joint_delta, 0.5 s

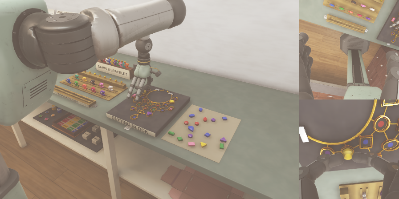R joints 95 27 -117 79 -68 12 -24, 585 -201 39, -5 1 -100, -97 24 6, 12, tips 0 -17 129, 23 89 139, 0 12 131, -23 93 137. L joints 152 5 -140 72 -85 69 -139, 542 142 495, 0 0 -100, 0 -100 0, 126, tips 0 76 145, 23 -74 147, 0 -74 147, -23 -74 147. Torso joints 728. Base. Camera -313 -558 589, 80 29 -53, 33 -94 -1

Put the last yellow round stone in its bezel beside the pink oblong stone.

R498497502496499501504488t500503498i500500500m500497498r500500500
